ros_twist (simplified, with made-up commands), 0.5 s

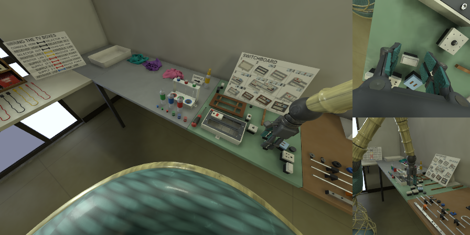R 546 -331 60, -1 0 -100, 99 -10 -1, 56. Base. Camera 123 23 602, 60 20 -77, 31 -95 0

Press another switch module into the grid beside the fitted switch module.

twist: {linear: {x: 0.002, y: 0.000, z: -0.026}, angular: {x: 0.00, y: 0.00, z: 0.00}}
gripper: {position: 0.056}
cmd_vel: {linear: {x: 0.000, y: 0.000}, angular: {z: 0.000}}
